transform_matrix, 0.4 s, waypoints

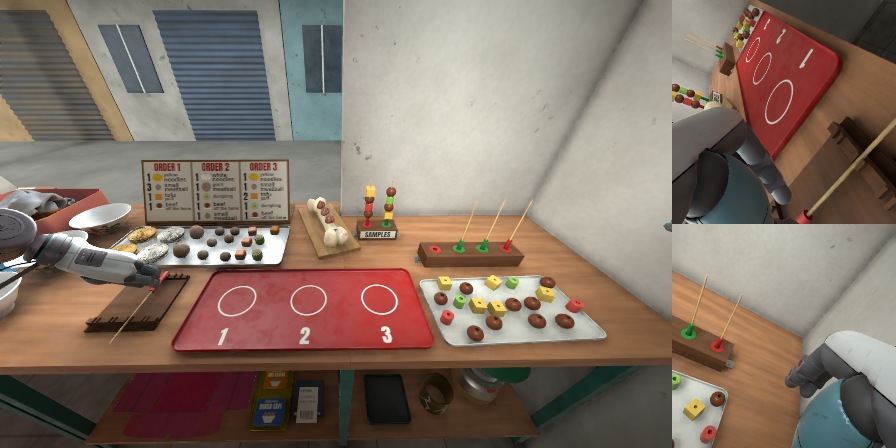R 633 -574 270, 0 0 -100, 100 0 0, 119, tips 21 -14 152, 30 130 154, 6 130 155. L 547 569 57, 42 8 -90, -18 98 0, 7, tips 21 -38 153, 23 -78 155, 9 -55 93. Base. Head 10 34. Camera 240 15 508, 82 14 -56, 17 -98 0
right matrix: 0.000 1.000 0.000 0.633 1.000 0.000 0.000 -0.574 0.000 0.000 -1.000 0.270; gripper: 0.119; thumb: 0.021 -0.014 0.152; index: 0.030 0.130 0.154; middle: 0.006 0.130 0.155
left matrix: -0.888 -0.184 0.421 0.547 -0.166 0.983 0.080 0.569 -0.429 0.001 -0.903 0.057; gripper: 0.007; thumb: 0.021 -0.038 0.153; index: 0.023 -0.078 0.155; middle: 0.009 -0.055 0.093
base: 0.000 0.000 0.000
head: 0.174 0.592

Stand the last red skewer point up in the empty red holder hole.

left matrix: -0.886 -0.196 0.419 0.552 -0.176 0.981 0.085 0.572 -0.428 0.001 -0.904 0.030; index: 0.023 -0.077 0.155
